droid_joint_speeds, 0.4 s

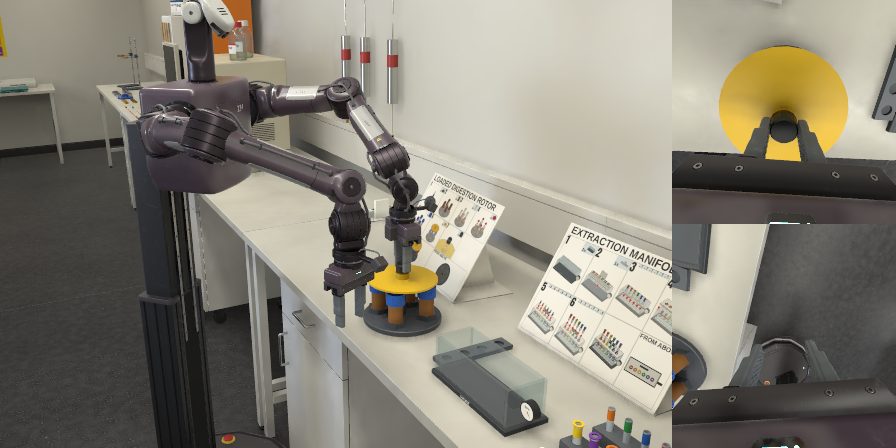R joints 102 41 -126 78 -64 15 -30, 557 -306 170, 0 0 -100, -37 -93 0, 53. L joints 98 1 -127 60 -60 24 16, 583 38 156, 0 0 -100, 68 -74 0, 33. Torso joints 929. Base. Camera 981 -1512 810, -33 89 -32, 94 34 -2

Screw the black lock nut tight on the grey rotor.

[-0.03, 0.02, 0.07, -0.01, -0.05, -0.03, -0.03, 0.52, 0.02, -0.02, -0.05, -0.01, 0.03, 0.06, -2.10, 0.79, -0.004, 0.000, 0.000, 0.000]
